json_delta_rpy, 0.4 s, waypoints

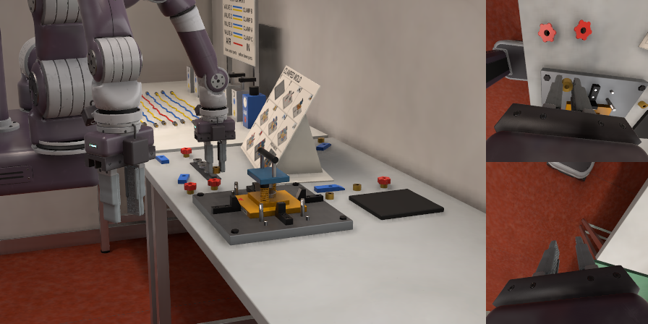R 107 -474 232, 0 -1 -100, 87 49 0, 34. L 458 225 86, 1 0 -100, 100 -7 1, 21. Base. Camera -70 -1571 592, 31 92 -26, 95 -32 -1

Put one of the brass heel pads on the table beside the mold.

{"right": {"position": {"x": 1.2, "y": -1.2, "z": -0.7}, "rotation": {"roll": 0.1, "pitch": 0.0, "yaw": 0.0}}, "left": {"position": {"x": 30.1, "y": -38.1, "z": -24.1}, "rotation": {"roll": -0.5, "pitch": 0.5, "yaw": 3.3}, "grip": 0.00}, "base": {"forward": -0.2, "left": 0.0, "turn_left": 0.0}}
